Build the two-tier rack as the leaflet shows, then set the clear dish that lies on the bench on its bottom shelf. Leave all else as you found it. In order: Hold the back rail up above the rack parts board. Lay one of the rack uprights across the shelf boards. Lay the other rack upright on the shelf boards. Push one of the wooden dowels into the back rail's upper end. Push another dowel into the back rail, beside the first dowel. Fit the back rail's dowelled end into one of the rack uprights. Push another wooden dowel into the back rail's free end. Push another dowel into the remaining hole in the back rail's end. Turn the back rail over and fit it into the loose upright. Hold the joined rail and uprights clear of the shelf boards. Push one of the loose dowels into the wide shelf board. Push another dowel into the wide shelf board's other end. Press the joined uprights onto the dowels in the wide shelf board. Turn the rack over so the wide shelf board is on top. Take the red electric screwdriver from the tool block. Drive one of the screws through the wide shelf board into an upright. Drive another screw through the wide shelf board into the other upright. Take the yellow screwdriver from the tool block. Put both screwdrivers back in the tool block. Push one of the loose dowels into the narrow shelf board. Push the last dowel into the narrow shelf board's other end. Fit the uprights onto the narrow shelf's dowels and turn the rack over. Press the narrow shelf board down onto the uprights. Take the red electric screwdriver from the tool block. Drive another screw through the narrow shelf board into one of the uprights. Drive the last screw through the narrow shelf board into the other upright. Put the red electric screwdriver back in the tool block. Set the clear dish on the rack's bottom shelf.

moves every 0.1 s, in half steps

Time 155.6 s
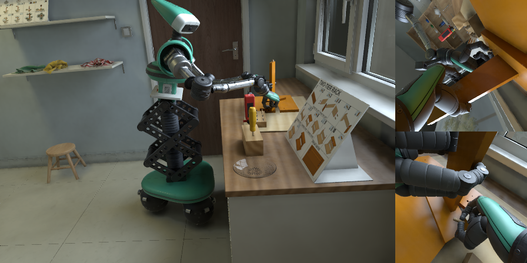C520 R596621656495596529598500518000t518537605i519554607m507544565r490541558l479541553e501569596 L602589669586500449551502586054t515489624i523420625m506420625r490457556l478458551e512597770

R500492500t500503499m500501499r499501499
R500482500
R500478497
R501480492t500502499m500500501
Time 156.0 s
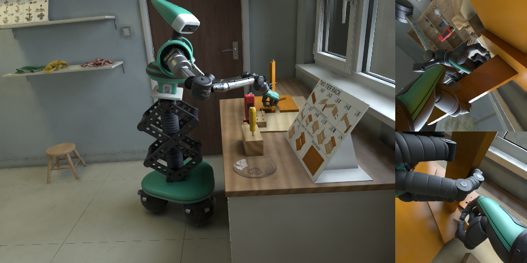C520 R596618656495596529598500518000t518537606i519555608m507545564r490542558l478541552e501568595 L602589669586500449551502586054t515489624i523420625m506420625r490457556l478458551e512597770

R503480487t500501500i500498499m500500502r500500501l500500501
R504480486r500500502
R502488490m500500502l501499502
Rt500502499
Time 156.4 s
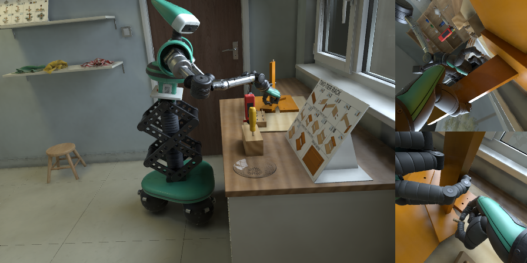C520 R597615653495596529598500518000t518536606i519555608m507544566r490541559l478541554e500566594 L602589669586500449551502586054t515489624i523420625m506420625r490457556l478458551e512597770

hold
hold
hold
hold
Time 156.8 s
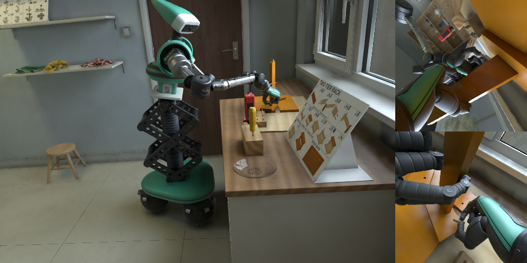C520 R597615653495596529598500518000t518537606i519555608m507544567r490541560l479540554e500566594 L602589669586500449551502586054t515489624i523420625m506420625r490457556l478458551e512597770

hold
hold
Lt503469494
hold
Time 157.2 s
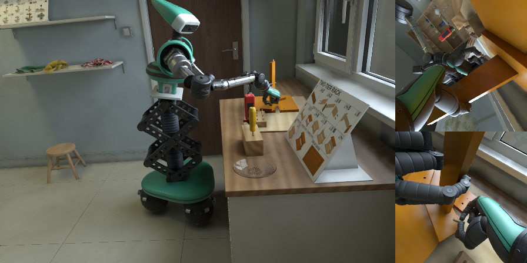C520 R597615653495596529598500518000t518537606i519555608m507544567r490541560l479540554e500566594 L602589669586500449551502586054t515489624i523420625m506420625r490457556l478458551e512597770

R500498497
R503492485
R506484467
R510476451499500498500
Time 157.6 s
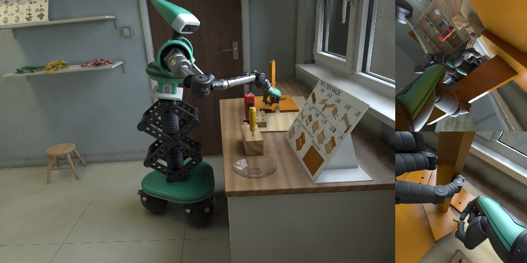C520 R597613650495596529598500518000t518537606i519555608m507544567r490541560l479540554e500565593 L602589669586500449551502586054t514489624i523420625m506420625r490457556l478458551e512597770

R512468444497498497500
R512458454490494490500
R509452472483488483500
R505452491481486479500
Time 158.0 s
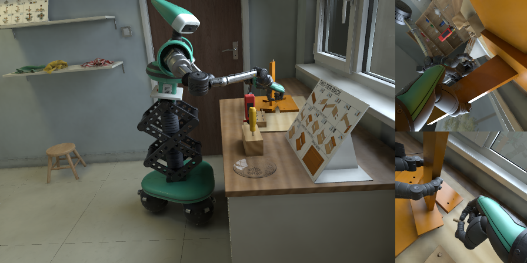C520 R600605640500597522597495523000t518537606i519555608m507544567r490541560l479540554e498561591 L602589669586500449551502586054t514489624i523420625m506420625r490457556l478458551e512597770

R503454500480486478500
R504456505480486478500
R504456505480486478500
R504458505480486478500
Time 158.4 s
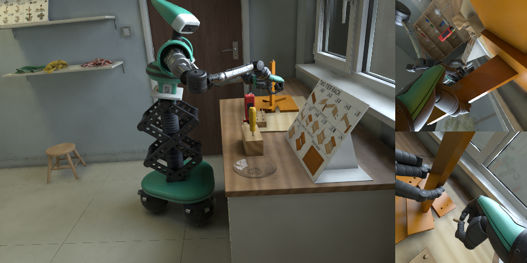C520 R601595640515599508592483534000t518537606i519555608m507544567r490541560l479540554e496558589 L602589669586500449551502586054t514489624i523420625m506420625r490457556l478458551e512597770

R502458506480486478500
R502458506480486478500
R502458506480486478500
R503460503480486478500
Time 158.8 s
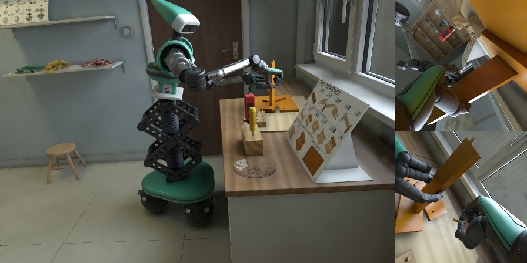C520 R602586641531595495585475547000t518537606i519555608m507544567r490541560l479540554e495556588 L602589669586500449551502586054t514489624i523420625m506420625r490457556l478458551e512597770

R503460503480486478500
R503458503478486476500
R503458503478486476500
R502460506480486478500
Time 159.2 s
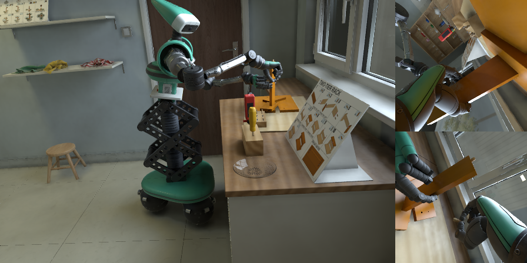C520 R603577641547587485574470560000t518537606i519555608m507544567r490541560l479540554e493554587 L602589669586500449551502586054t514489624i523420625m506420625r490457556l478458551e512597770

R503462507481486477500
R500462510480486478500
R498462514480486478500
R498462517480486478500
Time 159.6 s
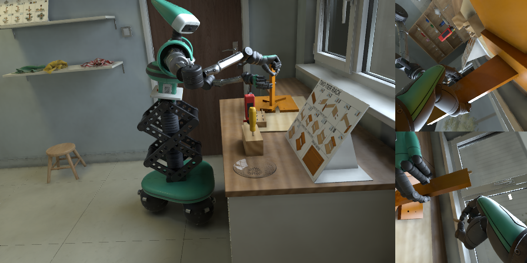C520 R604569643563575478563468571000t518537606i519555608m507544567r490541560l479540554e492552586 L602589669586500449551502586054t514489624i523420625m506420625r490457556l478458551e512597770

R499462518480486478500
R499462518480486478500
R499462521480486478500
R499462518480486478500
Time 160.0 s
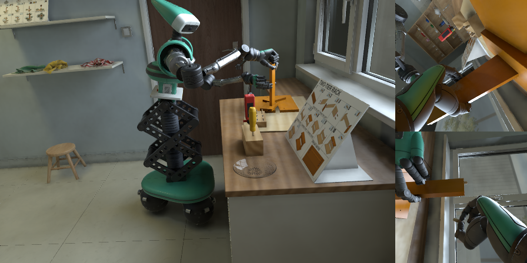C520 R605560647576560475550471582000t518537606i519555608m507544567r490541560l479540554e492551586 L602589669586500449551502586054t514489624i523420625m506420625r490457556l478458551e512597770

R499462518480486478500
R499464518481486477500e499490498
R499464518480486475500
R499462518478486476500
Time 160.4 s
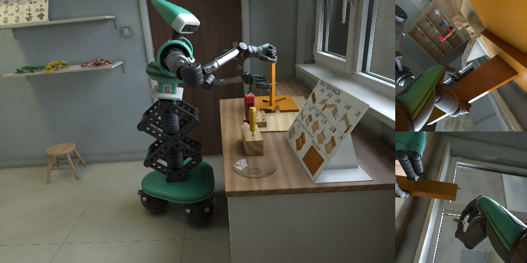C520 R605551651588542476536477590000t518537606i519555608m507544567r490541560l479540554e492550586 L602589669586500449551502586054t514489624i523420625m506420625r490457556l478458551e512597770

R499466521480486478500
R498476532483488483500
R494488543487490487500
R492500547492494491500
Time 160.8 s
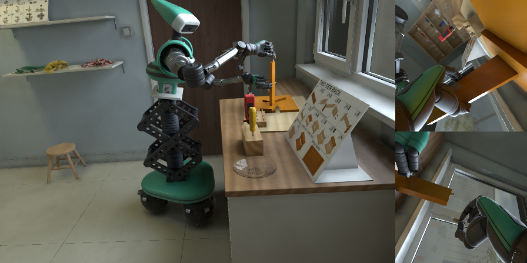C520 R605545658594527479525485596000t518537606i519555608m507544567r490541560l479540554e495551587 L602589669586500449551502586054t514489624i523420625m506420625r490457556l478458551e512597770

R492510545
R493514539
R494512531
R497506518
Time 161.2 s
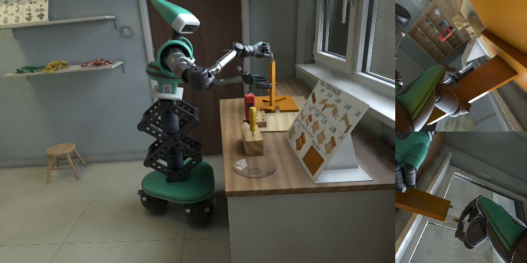C520 R603548666595525480524486596000t518537606i519555608m507544567r490541560l479540554e499556590 L602589669586500449551502586054t514489624i523420625m506420625r490457556l478458551e512597770

R498502507
hold
hold
hold
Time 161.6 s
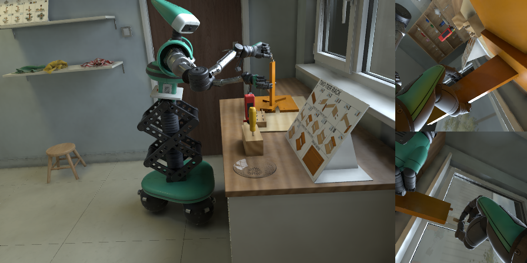C520 R603548667595525480524486596000t518537606i519555608m507544567r490541560l479540554e499556590 L602589669586500449551502586054t514489624i523420625m506420625r490457556l478458551e512597770

R500506497
R500512497
R502512499
R502510499
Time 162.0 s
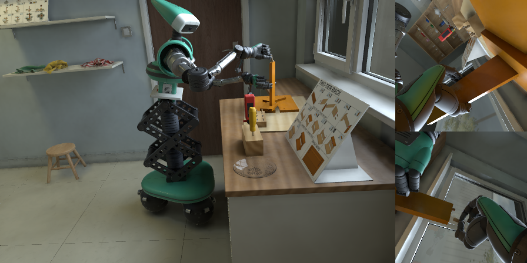C520 R603550666595525480524485596000t518537606i519555608m507544567r490541560l479540554e499557590 L602589669586500449551502586054t514489624i523420625m506420625r490457556l478458551e512597770

R500508500
R499504498
hold
hold
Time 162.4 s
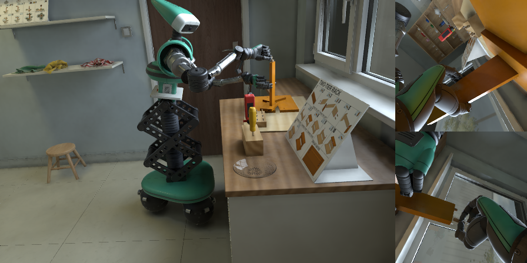C520 R603551666595525480524485596000t518537606i519555608m507544567r490541560l479540554e498557590 L602589669586500449551502586054t514489624i523420625m506420625r490457556l478458551e512597770

hold
R501502502
hold
R501504502
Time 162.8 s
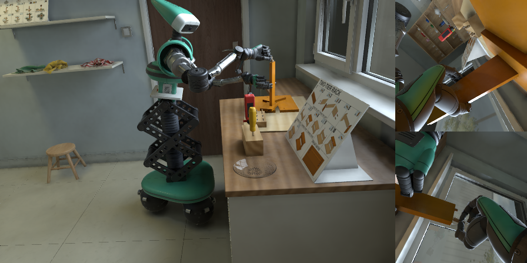C520 R603551666595525480524485596000t518537606i519555608m507544567r490541560l479540554e498557590 L602589669586500449551502586054t514489624i522420625m506420625r490457556l478458551e512597770

R500504500
R500506500
R500506500
R500506500
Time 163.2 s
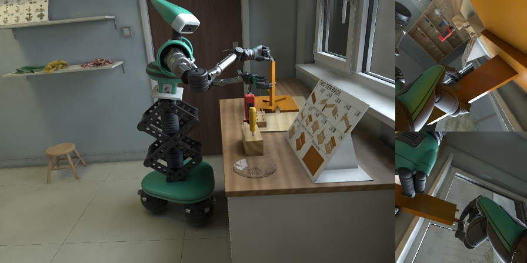C520 R603552666595525480524485596000t517537606i519555608m507544567r490541560l479540554e498558590 L602589669586500449551502586054t514489624i522420625m506420625r490457556l478458551e512597770

R500506500
hold
R500502500
hold
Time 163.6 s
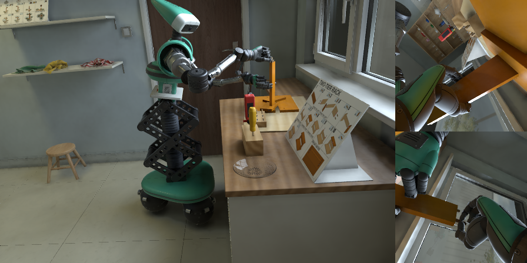C520 R603553666595525480524485596000t517537606i519555608m507544567r490541560l479540554e498558590 L602589669586500449551502586054t514489624i522420625m506420625r490457556l478458551e512597770

hold
R500498500
R500494500
R500492500
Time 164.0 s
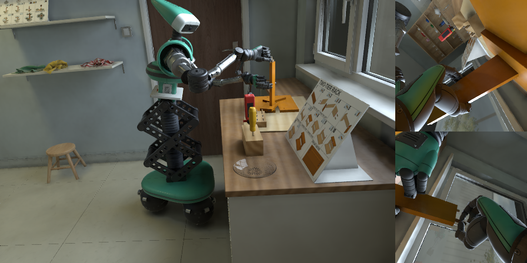C520 R603552666595525480524485596000t517537606i519555608m507544567r490541560l479540554e498558590 L602589669586500449551502586054t514489624i522420625m506420625r490457556l478458551e512597770

R500494500
R497496500
hold
hold
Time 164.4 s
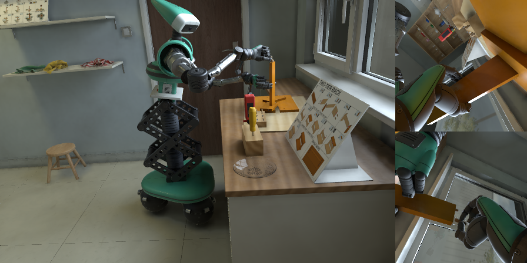C520 R603552666595525480524485596000t517537606i519555608m507544567r490541560l479540554e498557590 L602589669586500449551502586054t514489624i522420625m506420625r490457556l478458551e512597770

hold
R500502500
R500504500
R500506500
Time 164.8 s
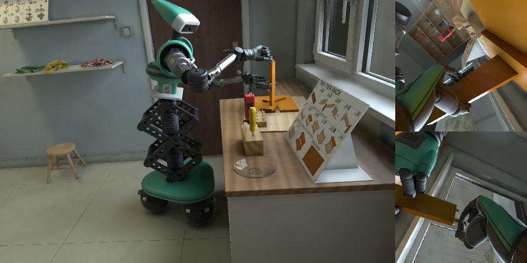C520 R603552666595525480524485596000t517537606i519555608m507544567r490541560l479540554e498558590 L602589669586500449551502586054t514489624i522420625m506420625r490457556l478458551e512597770

hold
R500504500
hold
R500502500
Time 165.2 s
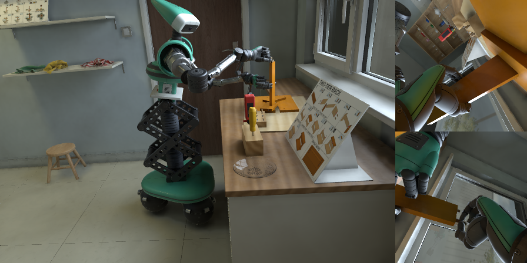C520 R603553666595525480524485596000t517537606i519555608m507544567r490541560l479540554e498558590 L602589669586500449551502586054t514489624i522420625m506420626r490457556l478458551e512597770

hold
R500502500498500501500
Li500516498
hold
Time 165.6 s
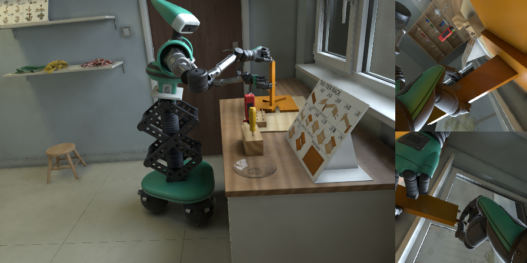C520 R603553666595525480524486596000t517537606i519555608m507544567r490541560l479540554e498558590 L602589669586500449551502586054t514489624i523420625m506420626r490457556l478458551e512597770

R502498499
R502496499
R500492500
R501492502498500494500
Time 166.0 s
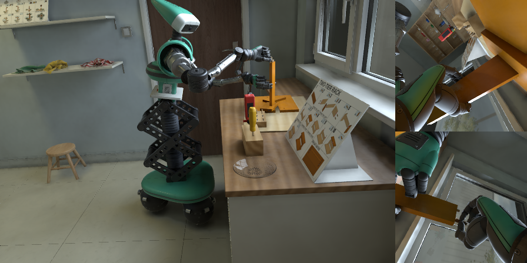C520 R603552666595525480524486596000t517537606i519555608m507544567r490541560l479540554e498557590 L602588669586500449551502586054t514489624i524420626m506420626r490457556l478458551e512597770

R501494502496500488500
R501498502497500487500
R501500502497500490500
R501502502498500494500
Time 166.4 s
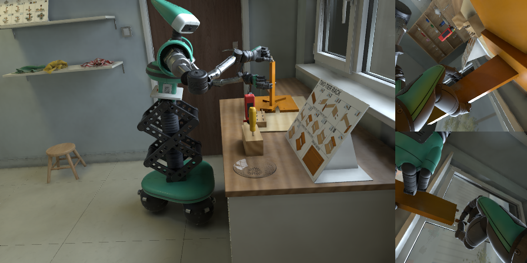C520 R603552666596517479523487596000t517537606i519555608m507544567r490541560l479540554e497560590 L602588669586500449551502586054t514489624i524420626m506420626r490457556l478458551e512597770

hold
hold
hold
hold
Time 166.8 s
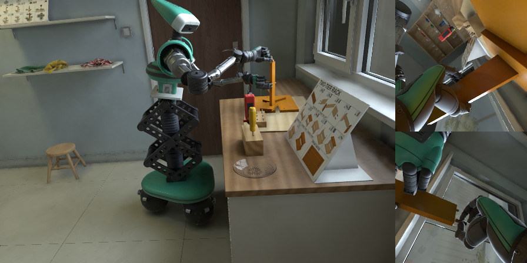C520 R603552667596516479523487596000t517537606i519555608m507544567r490541560l479540554e497560590 L602589669586500449551502586054t514489624i524420626m506420626r490457556l478458551e512597770

hold
hold
hold
hold
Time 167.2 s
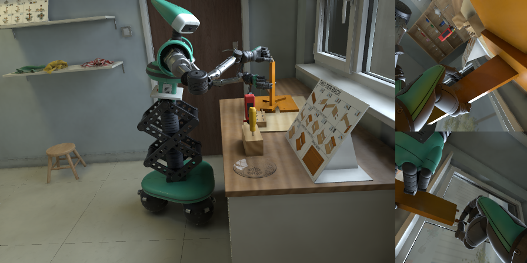C520 R603552667596516479523487596000t517537606i519555608m507544567r490541560l479540554e497560590 L602589669586500449551502586054t514489624i524420626m506420626r490457556l478458551e512597770

R502502499
R503504500
R501504502
R501504502
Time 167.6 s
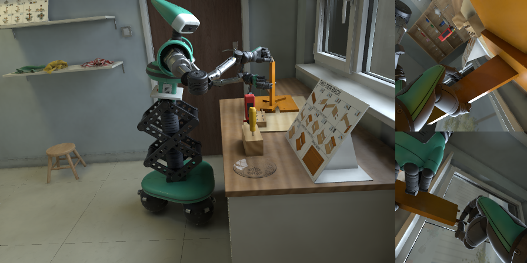C520 R604553667596516479523487596000t517537606i519555608m507544567r490541560l479540554e497560591 L602589669586500449551502586054t514489624i524420626m506420626r490457556l478458551e512597770

R500504500
R500504500
hold
hold
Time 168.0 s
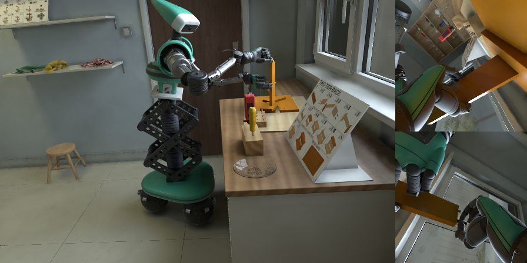C520 R604553667596516479523487596000t517537606i519555608m507544567r490541560l479540554e497561591 L602589669586500449551502586054t514489624i524420626m506420626r490457556l478458551e512597770

hold
R500490500
R501478502
R507474512
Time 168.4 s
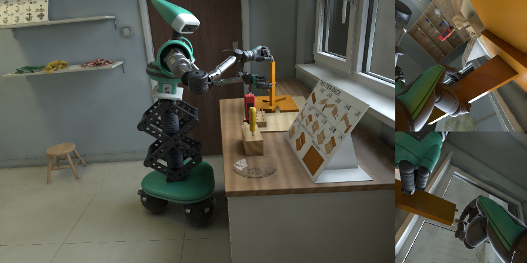C520 R604551667596516479523487596000t517537606i519555608m507544567r490541560l479540554e498560591 L602588669586500449551502586054t514489624i524420626m506420626r490457556l478458551e512597770

R513482526
R518490535
R519496536
R519500533
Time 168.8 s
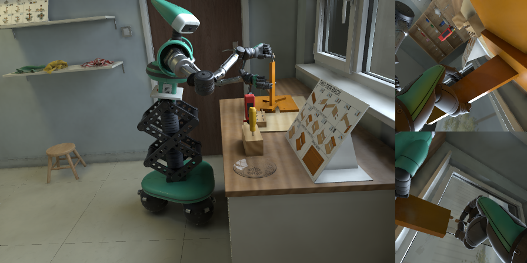C520 R608549674596516479523487596000t517537606i519555608m507544567r490541560l479540554e505563595 L602589669586500449551502586054t514489624i524420626m506420626r490457556l478458551e512597770

R517504530
R512510524
R507512515
hold
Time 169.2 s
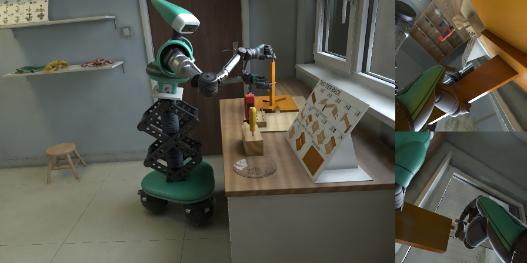C520 R610551678596516479523487596000t517537606i519555608m507544567r490541560l479540554e509566600 L602589669586500449551502586054t514489624i524420626m506420626r490457556l478458551e512597770

hold
R500500500
hold
hold
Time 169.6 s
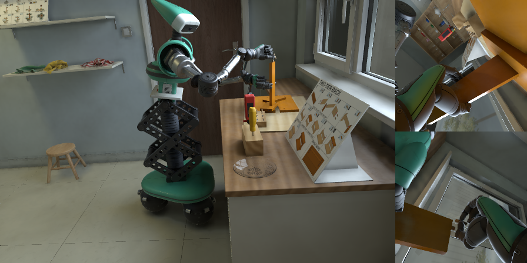C520 R610551678596516479523487596000t517537606i519555608m507544567r490541560l479540554e510566600 L602589669586500449551502586054t514489624i524420626m506420626r490457556l478458551e512597770

hold
hold
hold
hold
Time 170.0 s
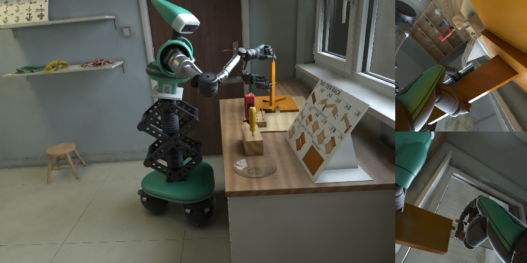C520 R610551678596516479523487596000t517537606i519555608m507544567r490541560l479540554e509566600 L602589669586500449551502586054t514489624i524420626m506420626r490457556l478458551e512597770

Lt505469494m500515496
hold
hold
hold
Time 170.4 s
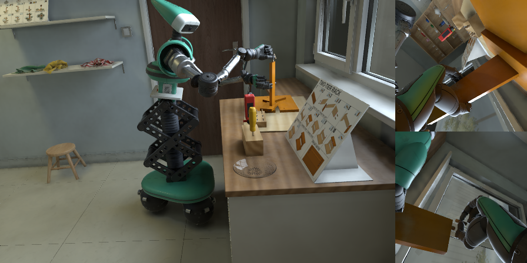C520 R610551678596516479523487596000t517537606i519555608m507544567r490541560l479540554e509566600 L602588669586500449551502586054t515489624i524420626m506420625r490457556l478458551e512597770

hold
R500500500499500508500
R502500499497500518500
R502498499496500527500
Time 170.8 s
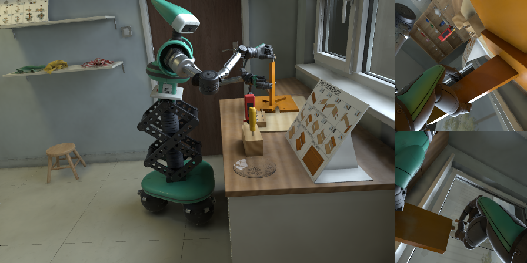C520 R610551678595524479524490597000t517537606i519555608m507544567r490541560l479540554e511564600 L602588669586500449551502586054t515489624i524420626m506420625r490457556l478458551e512597770

R503498500495500529500e525458503
R501498502495500529500
R501498502496500527500t501501500i501497498m500499501r500500501
R501498502498500520500
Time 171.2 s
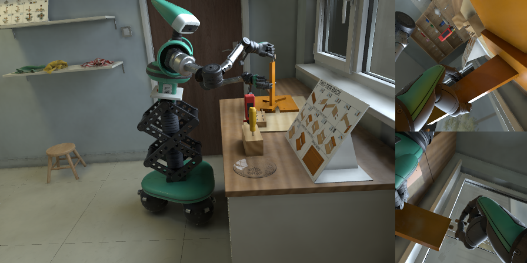C520 R610552678588541478525498597000t518536606i519555608m507544568r490541560l479540555e516556601 L602588669586500449551502586054t515489624i524420626m506420625r490457556l478458551e512597770

R500500500497500513500
hold
R500500500500500503500
hold
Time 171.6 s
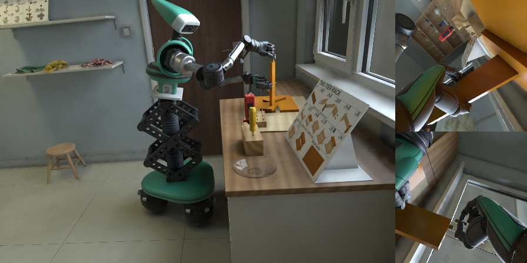C520 R610552678586545477525500597000t518536606i519554607m507543568r490541561l479540555e517555602 L602588669586500449551502586054t515489624i524420626m506420625r490457556l478458551e512597770

hold
R499488496
R495478491
R488482482
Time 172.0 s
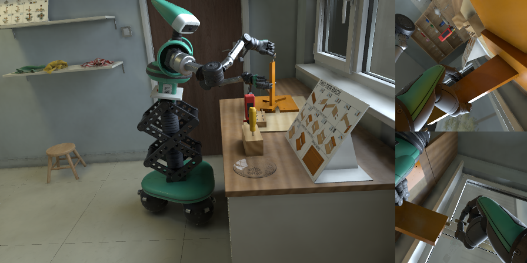C520 R609549677586545477526500597000t518536606i519554607m507543568r490541561l479540555e517554601 L602588669586500449551502586054t515489624i524420626m506420625r490457556l478458551e512597770

R479494471
R476500463
R478502464
R482508468
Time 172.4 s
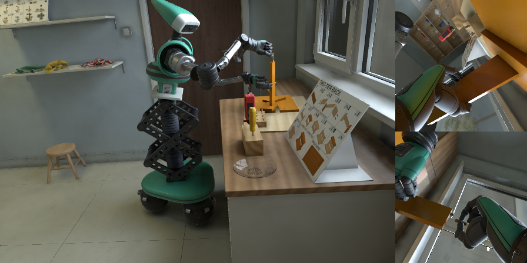C520 R605549670586545477525500597000t518536606i519554607m507543568r490541561l479540555e510553595 L602588669586500449551502586054t515489624i524420626m506420625r490457556l478458551e512597770

R484512474
R491514482
R495514491
R497510497
